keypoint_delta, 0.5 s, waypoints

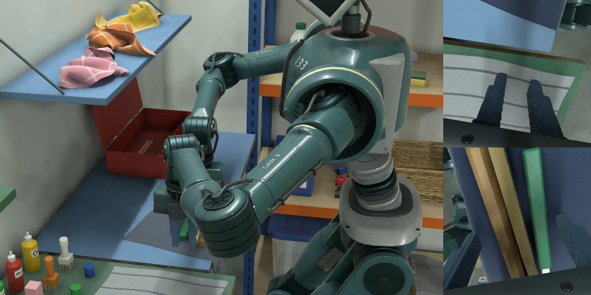R -52 757 1270, 0 100 0, -100 0 7, 84. L -77 716 1074, 0 100 0, 96 0 -26, 24. Base. Camera 799, 0 42 91, 100 0 0

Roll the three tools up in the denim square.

R498522501499500498500500499 L500500500500500501500500500 B500500500
